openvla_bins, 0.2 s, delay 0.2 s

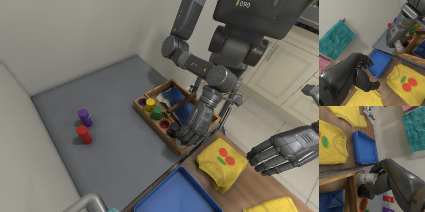R 95 101 581, -50 49 71, -13 77 -62, 30, tips 15 27 124, 21 71 125, 4 72 125, -12 66 121, -27 68 109. L 281 139 451, -25 64 73, 93 -6 37, 55, tips 15 -12 124, 21 -82 125, 4 -82 125, -13 -83 122, -27 -85 109. Base. Camera 608, 8 -62 -78

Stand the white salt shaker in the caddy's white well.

128 131 131 128 128 128 41 128 128 128 128 128 128 128 128 128 128 128 128 128 128 128 128 128 128 128 128 128 147 128 128 128 128 128 128 128 128 128 128 128 128 128 128 128 128 128 128
